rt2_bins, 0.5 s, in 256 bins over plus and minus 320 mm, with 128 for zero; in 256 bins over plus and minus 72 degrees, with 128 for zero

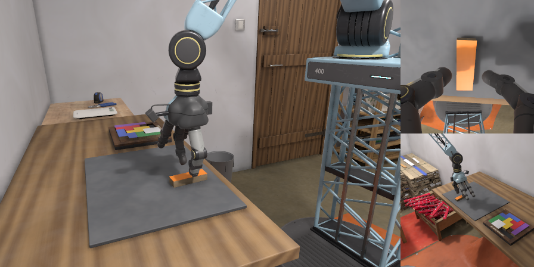R 699 -1 63, 0 -4 -100, -4 -100 4, 44, tips 0 -35 176, 30 122 160, 0 32 178, -30 125 156. Camera 989 606 357, -45 -84 -31, -88 48 -2

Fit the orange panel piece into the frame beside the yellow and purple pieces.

0 128 129 118 128 129 128 190 128 130 128 128 128 128 128 126 128 128 128 128
